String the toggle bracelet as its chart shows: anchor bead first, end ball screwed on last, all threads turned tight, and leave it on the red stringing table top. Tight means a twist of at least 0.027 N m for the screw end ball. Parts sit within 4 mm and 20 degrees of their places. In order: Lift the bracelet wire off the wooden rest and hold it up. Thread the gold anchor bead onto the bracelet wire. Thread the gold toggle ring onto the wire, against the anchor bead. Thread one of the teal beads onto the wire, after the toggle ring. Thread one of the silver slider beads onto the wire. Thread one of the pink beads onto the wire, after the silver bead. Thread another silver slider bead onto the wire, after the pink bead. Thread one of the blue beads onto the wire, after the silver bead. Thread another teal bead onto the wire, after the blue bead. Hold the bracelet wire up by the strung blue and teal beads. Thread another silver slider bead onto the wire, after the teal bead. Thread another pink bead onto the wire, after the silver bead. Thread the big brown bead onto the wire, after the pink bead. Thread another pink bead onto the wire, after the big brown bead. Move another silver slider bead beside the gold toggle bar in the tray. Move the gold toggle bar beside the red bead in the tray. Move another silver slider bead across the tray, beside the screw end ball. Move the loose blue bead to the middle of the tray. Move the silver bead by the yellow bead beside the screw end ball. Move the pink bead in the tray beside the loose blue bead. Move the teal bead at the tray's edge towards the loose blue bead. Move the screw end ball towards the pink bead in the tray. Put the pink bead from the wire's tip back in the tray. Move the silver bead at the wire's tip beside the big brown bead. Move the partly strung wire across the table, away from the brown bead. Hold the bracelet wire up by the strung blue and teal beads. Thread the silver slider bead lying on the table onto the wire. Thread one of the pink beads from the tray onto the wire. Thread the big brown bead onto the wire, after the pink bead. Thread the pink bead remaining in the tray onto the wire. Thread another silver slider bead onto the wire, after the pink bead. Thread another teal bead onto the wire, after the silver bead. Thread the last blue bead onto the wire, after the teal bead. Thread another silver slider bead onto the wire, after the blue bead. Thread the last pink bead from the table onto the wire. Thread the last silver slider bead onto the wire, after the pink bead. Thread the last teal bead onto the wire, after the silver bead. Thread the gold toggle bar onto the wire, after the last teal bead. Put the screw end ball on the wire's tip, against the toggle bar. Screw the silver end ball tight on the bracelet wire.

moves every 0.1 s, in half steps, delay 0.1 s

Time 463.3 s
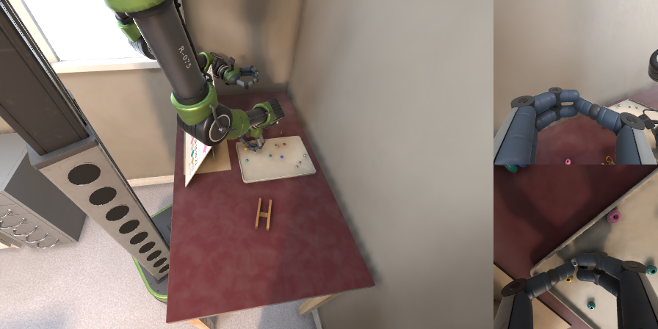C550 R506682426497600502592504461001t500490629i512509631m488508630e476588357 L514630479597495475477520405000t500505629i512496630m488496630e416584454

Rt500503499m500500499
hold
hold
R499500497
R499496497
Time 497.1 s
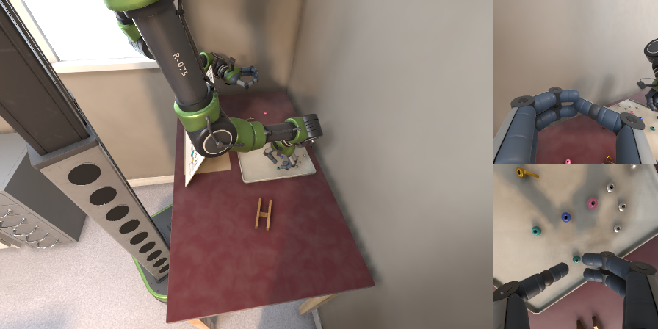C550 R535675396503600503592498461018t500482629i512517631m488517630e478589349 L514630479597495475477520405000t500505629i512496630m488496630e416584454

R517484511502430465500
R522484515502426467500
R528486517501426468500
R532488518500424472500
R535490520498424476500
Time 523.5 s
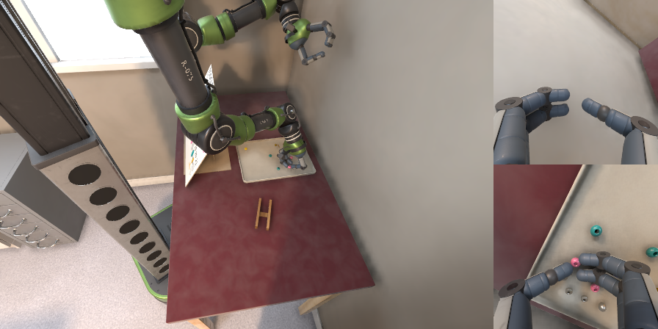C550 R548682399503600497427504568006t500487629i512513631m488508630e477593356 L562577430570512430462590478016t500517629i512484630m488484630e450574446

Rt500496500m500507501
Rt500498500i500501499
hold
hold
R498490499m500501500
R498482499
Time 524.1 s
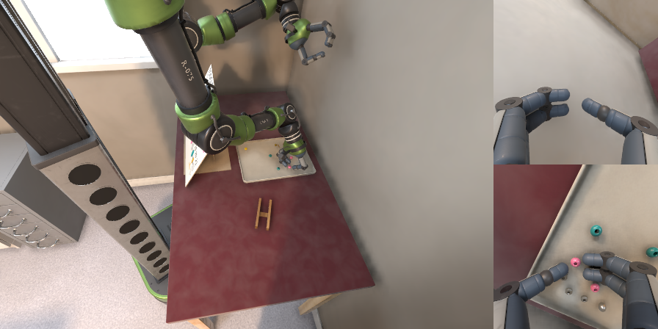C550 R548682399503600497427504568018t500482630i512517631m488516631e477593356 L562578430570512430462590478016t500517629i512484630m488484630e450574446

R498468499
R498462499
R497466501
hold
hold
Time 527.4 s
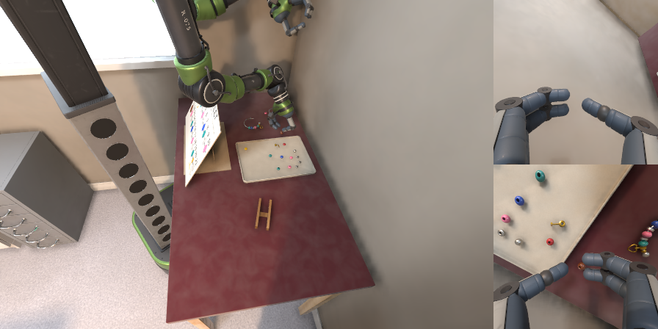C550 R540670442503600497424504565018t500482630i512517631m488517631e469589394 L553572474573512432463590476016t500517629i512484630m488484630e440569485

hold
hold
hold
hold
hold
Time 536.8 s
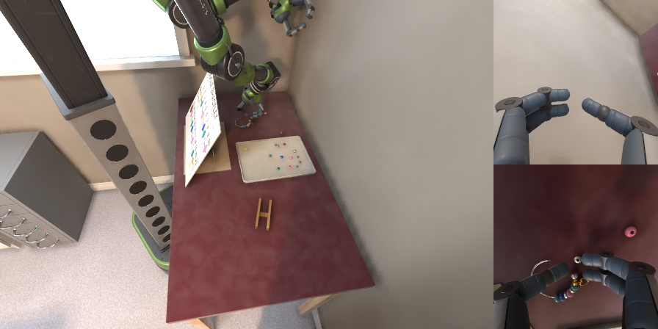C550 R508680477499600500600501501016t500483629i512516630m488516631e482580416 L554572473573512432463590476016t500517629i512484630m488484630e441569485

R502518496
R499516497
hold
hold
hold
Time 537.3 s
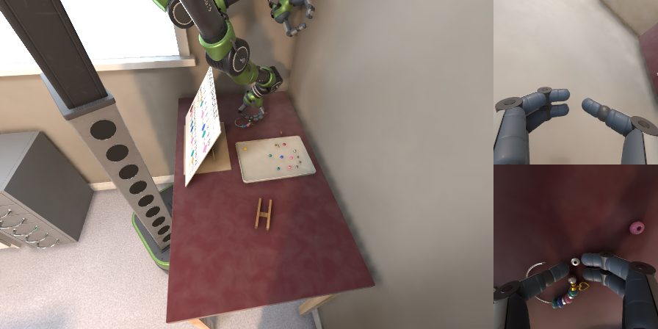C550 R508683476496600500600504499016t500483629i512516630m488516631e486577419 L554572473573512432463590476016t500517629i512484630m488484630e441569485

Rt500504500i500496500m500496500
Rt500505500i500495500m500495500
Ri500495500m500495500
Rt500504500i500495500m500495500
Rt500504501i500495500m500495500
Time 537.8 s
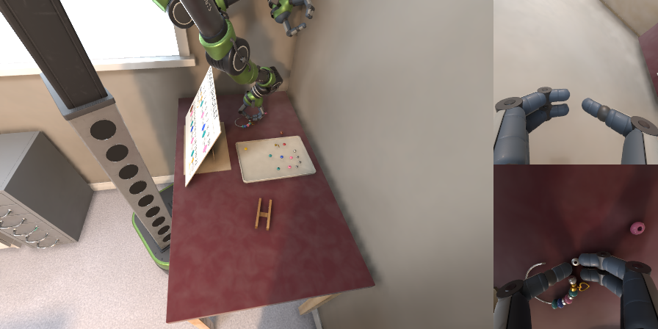C550 R508683476496600500600504499008t500487629i512512631m488512631e486577419 L554572473573512432463590476016t500517629i512484630m488484630e441569485

Rt500504501i500495500m500495500
Rt500499501i500500499m500495500
Rt500501499i500498498m500500499
Rt500502498i500497498m500500499
hold
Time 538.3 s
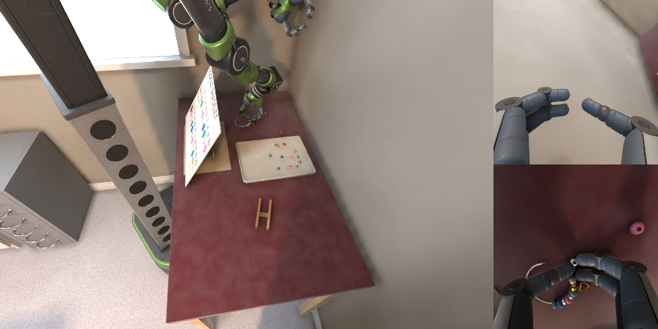C550 R508683476496600500600504499001t500490629i512510631m488506630e486577419 L554572473573512432463590476016t500517629i512484630m488484630e441569485

Rt500503499
Rm500499499
hold
R496494498m500499500
R498488499
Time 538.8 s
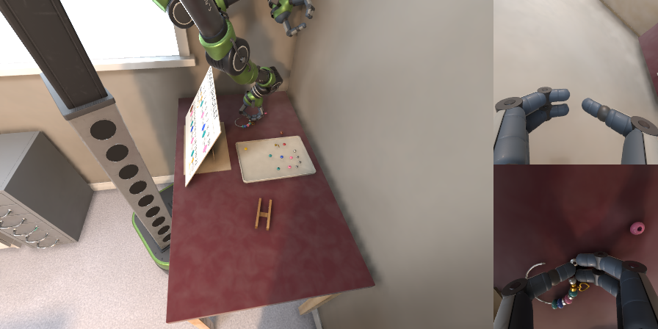C550 R508683476496600500600504499000t500491628i512509631m488506629e486577419 L554572473573512432463590476016t500517629i512484630m488484630e441569485

R498478499
R498470499i500495498
R497462497
R497460497
R498468499
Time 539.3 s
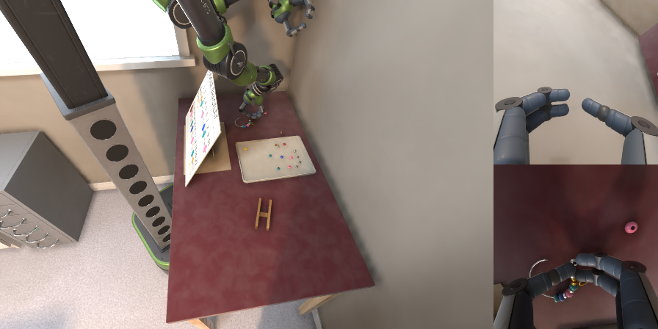C550 R508680476496600500600504499000t500491629i512509631m488506630e483579416 L554572473573512432463590476016t500517629i512484630m488484630e441569485

hold
hold
R498496499
hold
hold
R501494498500508500500
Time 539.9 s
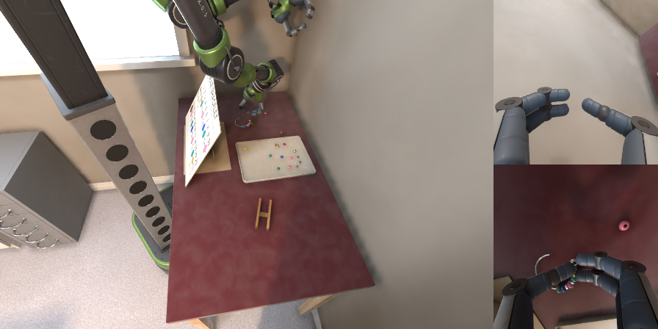C550 R508676476496600500600504499000t500491629i512509631m488506630e482581414 L554572473573512432463590476016t500517629i512484630m488484630e441569485

R506490496501516498500
R521486491501530498500
R538486486501538498500
R560488481501544498500
R576494477501548498500
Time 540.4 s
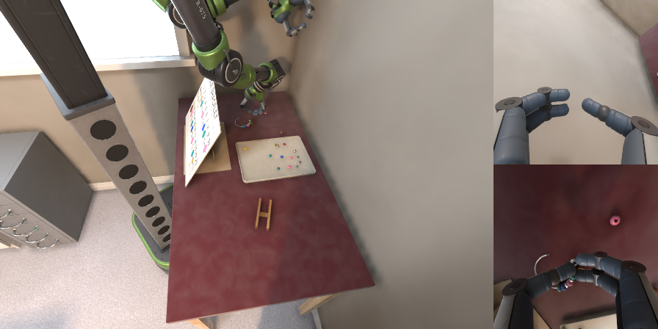C550 R511674475497600501599503487000t500491629i512509631m488506630e481582411 L554572473573512432463590476016t500517629i512484630m488484630e441569485

R591500475501548498500
R598504473501550498500
R598508471501548498500
R596512473501550498500
R587516473500548500500
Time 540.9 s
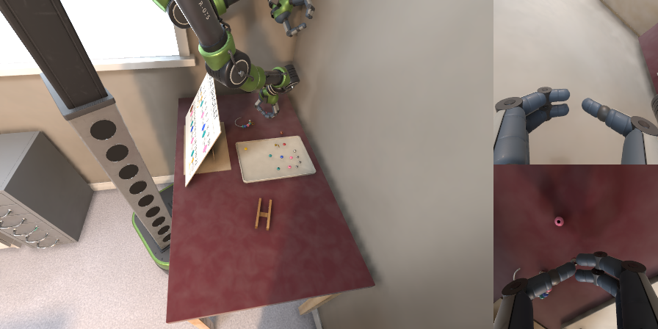C550 R527674471498600502590503457000t500491629i512509631m488506630e487581409 L554572473573512432463590476016t500517629i512484630m488484630e441569485

R575520477500548500500
R554522484500546500500t500501500i500495497
R537524489500542500500
R519524495500530500500
R508524497
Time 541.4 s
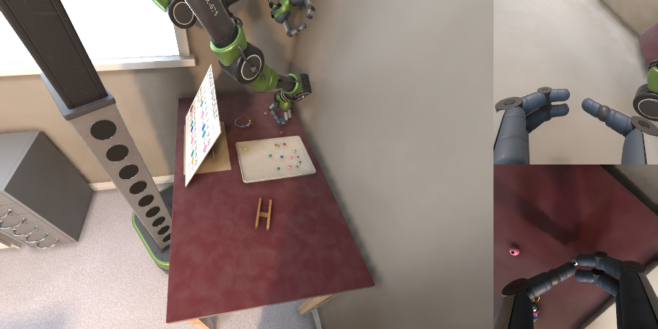C550 R541679467498600502572503431000t500491629i512509631m488506630e496577410 L554572473573512432463590476016t500517629i512484630m488484630e441569485

R501520498
R499514497i500496498
Rt500501500i500499499
Rt500499500i500501500m500501500
Rt500498500i500502500m500503500
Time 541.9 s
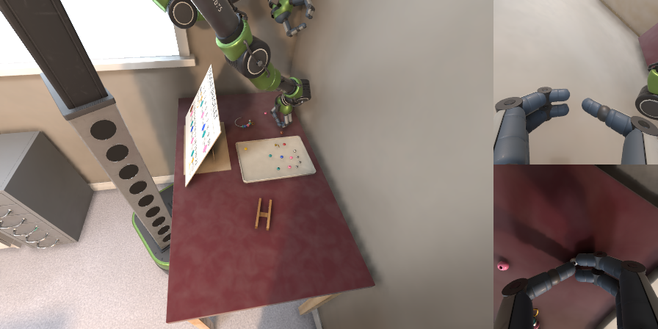C550 R543683467498600502567503426000t500491629i512509631m488506630e500574412 L554572473573512432463590476016t500517629i512484630m488484630e441569485

Rt500496500i500504500m500504500
Rt500495500i500505500m500505500
Rt500493500i500506500m500508501
Rt500496500i500504499
hold
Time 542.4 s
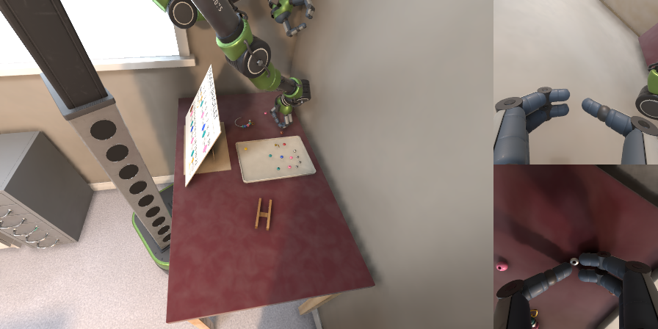C550 R543683466498600502567503426008t500486629i512513631m488510630e500574412 L554572473573512432463590476016t500517629i512484630m488484630e441569485

hold
hold
R496490498
R498482499
R498468499
R498458499
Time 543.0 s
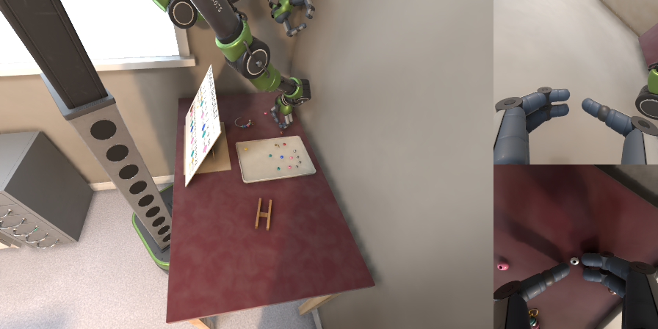C550 R543682466498600503567503426016t500483629i512516630m488516631e499575411 L554572473573512432463590476016t500517629i512484630m488484630e441569485

R496464498
hold
hold
hold
hold
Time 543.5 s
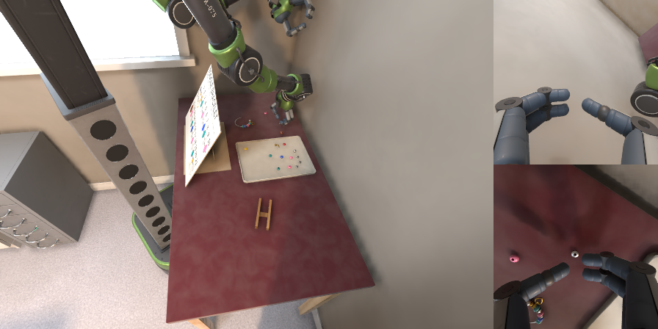C550 R543677466498600503567503426016t500483629i512516630m488516631e495578408 L554572473573512432463590476016t500517629i512484630m488484630e441569485

hold
hold
R496488498e503486503 L496488498e504486502
R496472498e505470504 L496472498e504470502
R496454498e505454504 L496454498e504454502
R496448498e505444504 L496448500e504446502
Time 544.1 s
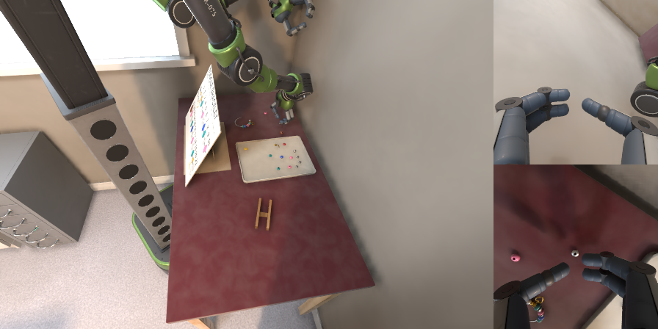C550 R543676466498600502567503426016t500483629i512516630m488516631e494577408 L554571473573512432463590476016t500517629i512484630m488484630e441568485

R496454498e507450505 L496456500e504452502
L496472500
R497484501
hold
hold
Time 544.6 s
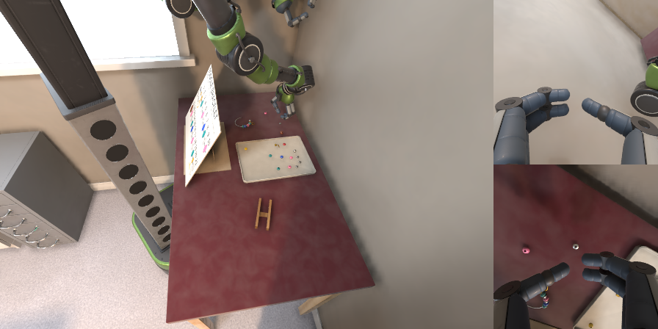C550 R542669466498600503567503426016t500483629i512516630m488516631e495570408 L554564473573512432463590477016t500517629i512484630m488484630e440561485

hold
hold
R475500503500504500500
R452502506500506500500
R417506513498508499500
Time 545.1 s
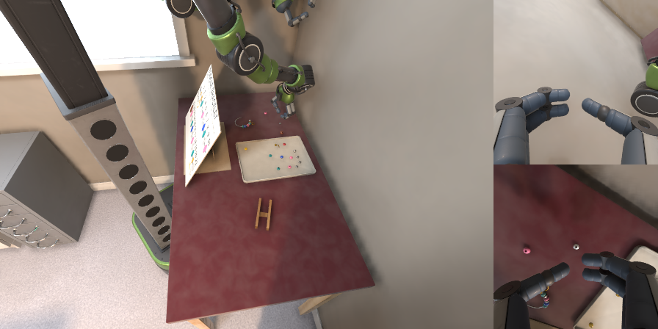C550 R542668467498600502567503426016t500483629i512516630m488516631e494570408 L554564473573512432463590476016t500517629i512484630m488484630e440561485

R392508520499508497500
R373510523499508497500
R365512524
R363514523500506500500
R362516525500506500500
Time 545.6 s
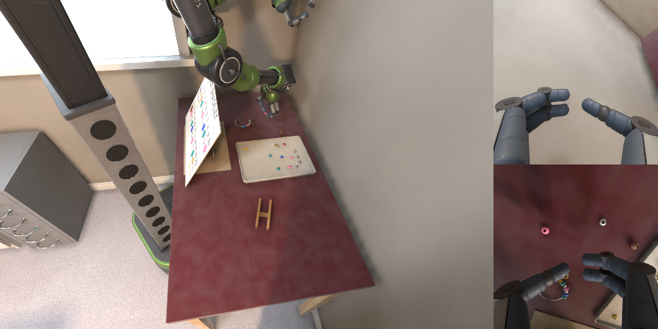C550 R523670470499600501563502422016t500483629i512516630m488516631e479577401 L554564473573512432463590476016t500517629i512484630m488484630e440561485

R363518523500508500500
R367520523498508499500
R388520519498508499500
R411520515500508500500
R444514509
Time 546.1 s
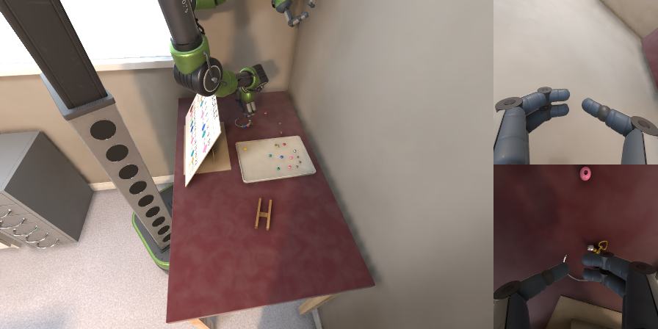C550 R498674475500600500559500420016t500483629i512516630m488516631e467580395 L554564473573512432463590476016t500517629i512484630m488484630e441560485

hold
R489502500500502500500
R496500498
hold
hold
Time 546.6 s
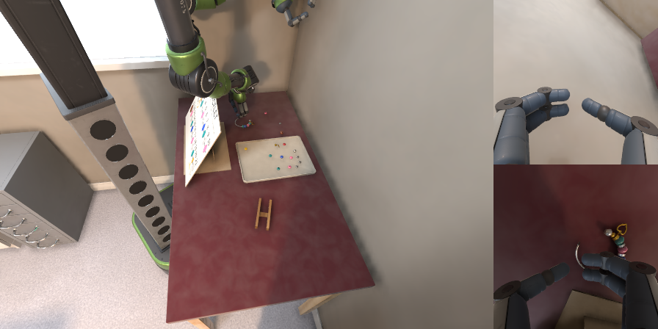C550 R492676476500600500557500418016t500483629i512516630m488516631e465581394 L554564473573512432463590476016t500517629i512484630m488484630e441560485

R501514498
R503528497
R503536497
R503534499
R500526500
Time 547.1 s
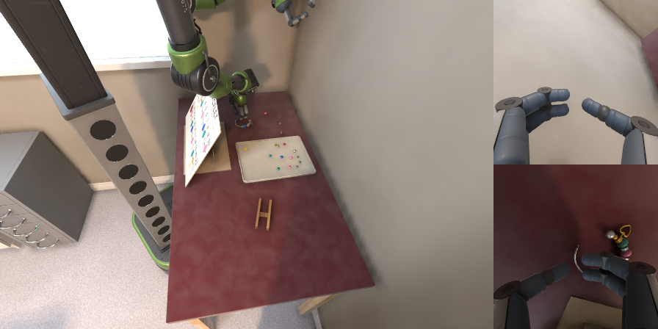C550 R492680476500600500557500418016t500483629i512516630m488516631e466580396 L554564473573512432463590476016t500517629i512484630m488484630e441560485

R498520499
hold
hold
hold
Rt500504500i500496500m500496500
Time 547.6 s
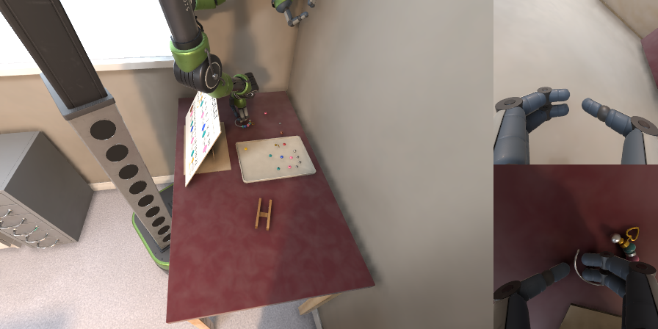C550 R492683476500600500557500418015t500483629i512516630m488516631e467580398 L554564473573512432463590476016t500517629i512484630m488484630e441560485

Ri500495500m500495500
Rt500504500m500495500
Rt500504501i500495500m500495500
Rt500504501i500495500m500495500
Rt500504501i500495500m500495500
Rt500504501i500495500m500495500
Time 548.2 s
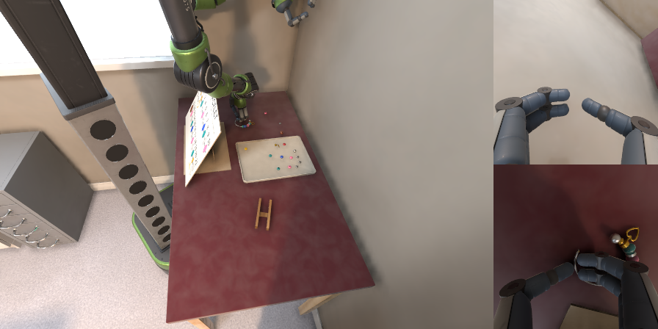C550 R492683476500600500557500418003t500489629i512510631m488509631e467580398 L554564473573512432463590476016t500517629i512484630m488484630e441560485

Rt500501500i500499500m500499500
R499502497t500501499i500499499m500498499
Rt500503497i500497497m500497497
Rt500504497m500496497
hold
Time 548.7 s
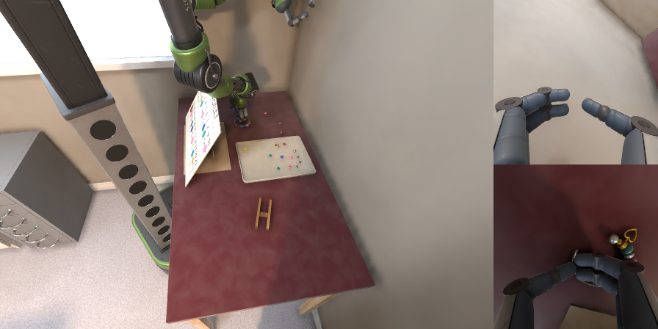C550 R492683476500600500557500418000t500492628i512507631m488507631e467580398 L554564473573512432463590476016t500517629i512484630m488484630e441560485

Rt500504498i500496498
hold
hold
hold
hold
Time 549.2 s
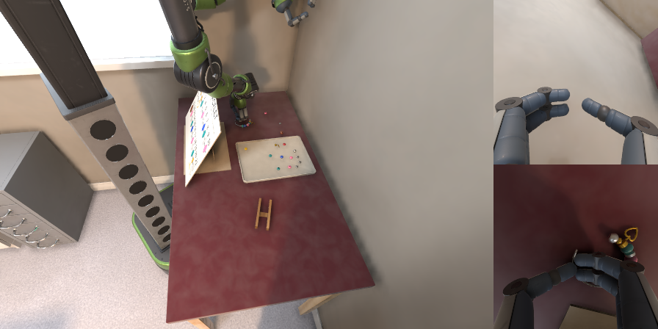C550 R492683476500600500557500418000t500493628i512507630m488506631e467580398 L554564473573512432463590476016t500517629i512484630m488484630e441560485

R498496499
R500494500
R505494498
R512494498
R524496495
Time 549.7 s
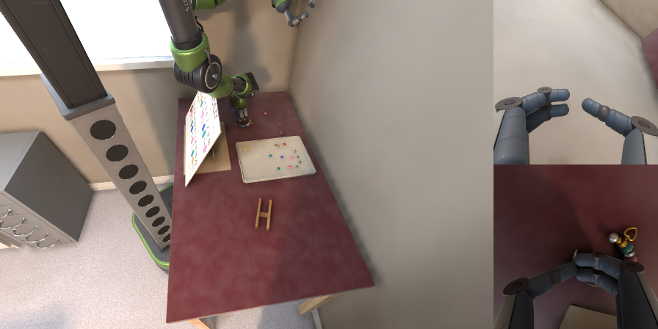C550 R493683476500600500557500418000t500493628i512507631m488506631e467580398 L554564473573512432463590476016t500517629i512484630m488484630e441560485

R533496494
R542498493
R546498493
R546498493
R542498493
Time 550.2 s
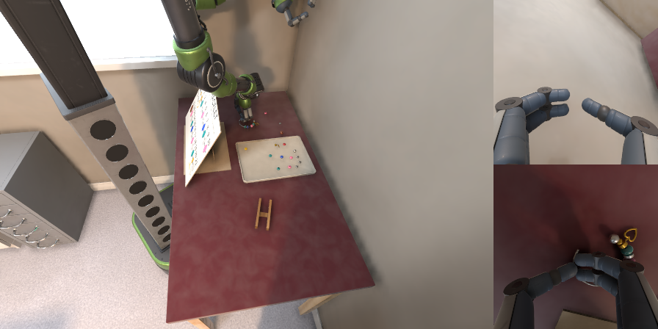C550 R499683475500600500557500418000t500493628i512507631m488507631e469579400 L554564473573512432463590476016t500517629i512484630m488484630e441560485

R535498495
R524498495
R514500497
R507500499
Rt500503500i500495497
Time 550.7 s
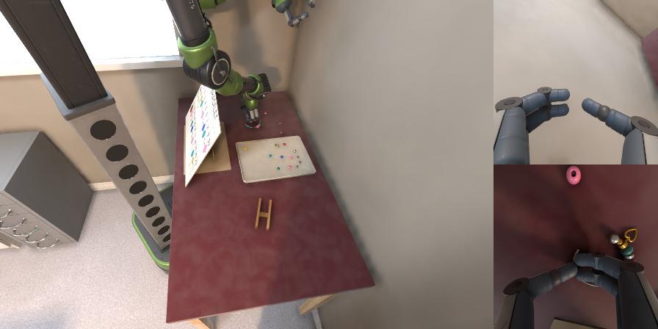C550 R505683474500600500557500418000t500493628i512507631m488507631e473578402 L554564473573512432463590476016t500517629i512484630m488484630e441560485

hold
R498500499
Rt500503499i500494496m500495497
hold
hold
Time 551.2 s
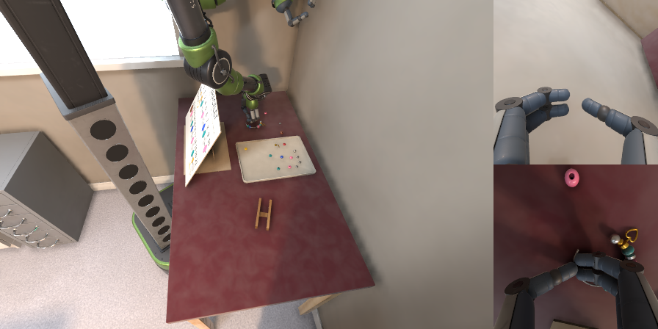C550 R506683474500600500557500418000t500494628i512507631m488507631e473578402 L554564473573512432463590476016t500517629i512484630m488484630e441560485

Rt500502499i500495497m500496498
Rt500501500i500498499m500499499
Rt500499500i500501500m500501500
Rt500498500i500503500m500502500
Rt500496500i500504500m500504500
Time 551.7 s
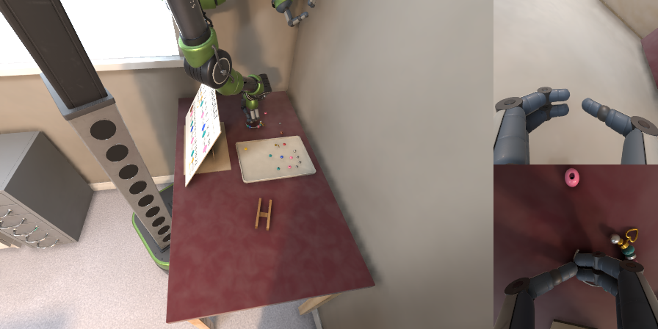C550 R506683474500600500557500418000t500493628i512507631m488507631e473578402 L554564473573512432463590476016t500517629i512484630m488484630e441560485

Rt500495500i500505500m500505500
Rt500492501i500507500m500508500
Rt500493501
hold
Ri500502499
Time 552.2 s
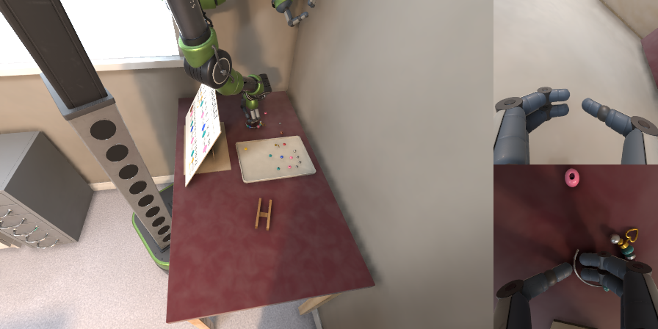C550 R506683474500600500557500418010t500487629i512514631m488513631e473578402 L554564473573512432463590476016t500517629i512484630m488484630e441560485

Rm500500499
R498494499t500499500
R498490499
R498480499
R498472499501496498500
R498474499497482492500
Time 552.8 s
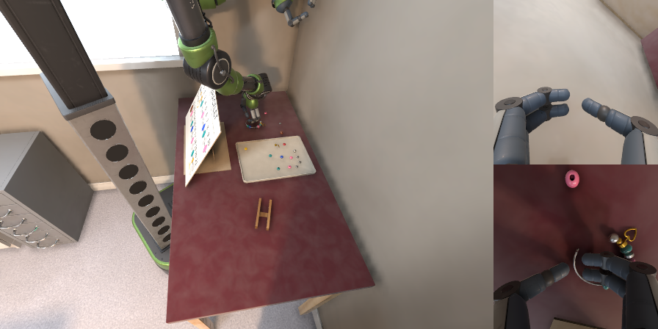C550 R506682474500600500557500418016t500483629i512516630m488516630e473578401 L554564473573512432463590476016t500517629i512484630m488484630e441560485

R497480501495464487500
R496490500492448484500
R496494500492436482500
R496496500493428484500
R494498500495424485500
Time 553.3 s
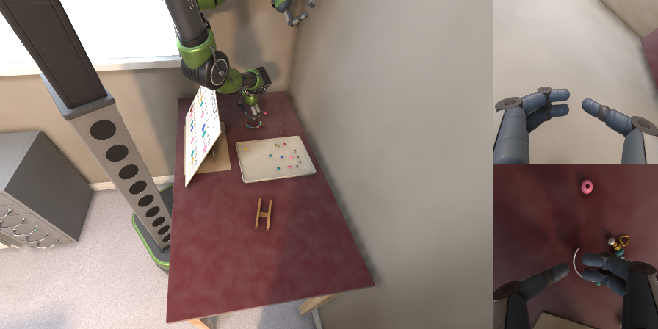C550 R506679474508600498574493433016t500483629i512516630m488516630e472578402 L554564473573512432463590476016t500517629i512484630m488484630e441560485

R494498498497424486500
R493500495500424489500
R494498493502424490500
R496498494503424493500
R497498492505422493500
